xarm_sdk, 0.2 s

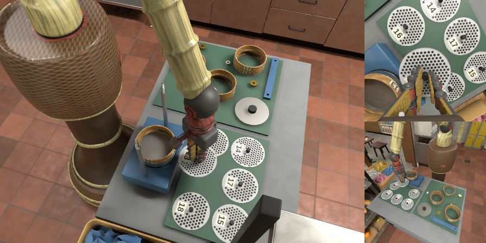R 430 -460 139, 1 -1 -100, 52 -85 1, 11. Base. Camera 329 -854 959, 7 54 -84, 99 -14 0
arm.set_servo_cartesian([430.2, -459.9, 138.7, 179.3, -0.4, 31.5])
arm.set_gripper_position(72)
base.move(0.0, 0.0, 0.0)

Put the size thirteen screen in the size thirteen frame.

arm.set_servo_cartesian([385.8, -429.2, 174.2, 179.8, -0.3, 31.4])
arm.set_gripper_position(0)
base.move(0.2, 0.1, 0.0)
